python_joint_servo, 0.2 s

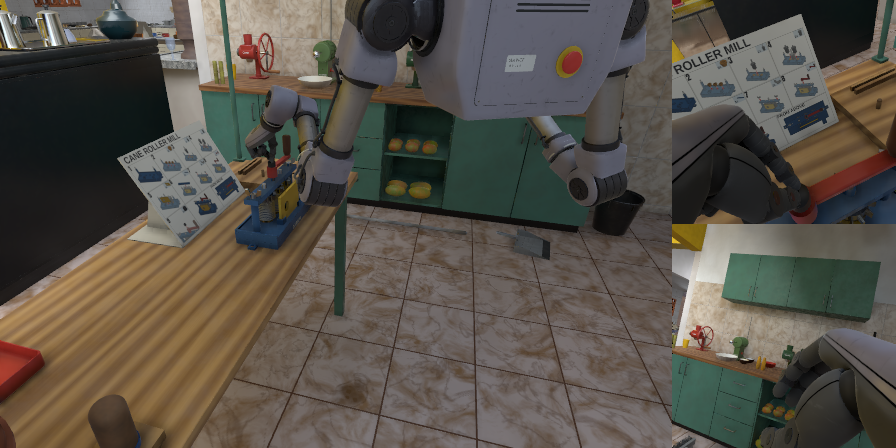R joints -9 14 135 0 -46 40, 502 -293 396, 70 26 -67, 71 -36 61, 29, tips 15 24 125, 22 69 125, 5 69 125, -13 69 121, -33 70 110. L joints 9 14 104 -6 -82 66, 530 386 225, 24 -25 -94, -53 -84 9, 0, tips 14 -38 124, 21 -50 125, 5 -44 72, -11 -40 64, -27 -38 58. Torso joints 563. Base. Camera -669 470 645, 85 -21 -48, -24 -97 1
right.servo_j([-0.149, 0.245, 2.348, -0.004, -0.801, 0.701])
right.gripper.move(0.029)
right.move_thumb(0.015, 0.024, 0.125)
right.move_index(0.022, 0.069, 0.125)
right.move_middle(0.005, 0.069, 0.125)
right.move_ring(-0.013, 0.069, 0.121)
right.move_little(-0.033, 0.070, 0.110)
left.servo_j([0.163, 0.236, 1.812, -0.097, -1.432, 1.146])
left.gripper.move(0.000)
left.move_thumb(0.014, -0.038, 0.124)
left.move_index(0.021, -0.050, 0.125)
left.move_middle(0.005, -0.044, 0.072)
left.move_ring(-0.011, -0.040, 0.064)
left.move_little(-0.027, -0.038, 0.058)
torso.move(0.563)
base.move(0.000, 0.000, 0.000)

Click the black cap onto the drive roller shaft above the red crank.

right.servo_j([-0.152, 0.255, 2.350, -0.005, -0.801, 0.711])
right.move_middle(0.005, 0.068, 0.125)
right.move_ring(-0.013, 0.068, 0.121)
left.servo_j([0.151, 0.225, 1.792, -0.105, -1.410, 1.148])
left.gripper.move(0.001)
left.move_thumb(0.015, -0.047, 0.122)
left.move_index(0.020, -0.042, 0.122)
left.move_middle(0.005, -0.044, 0.070)
left.move_ring(-0.011, -0.040, 0.062)
left.move_little(-0.027, -0.038, 0.057)
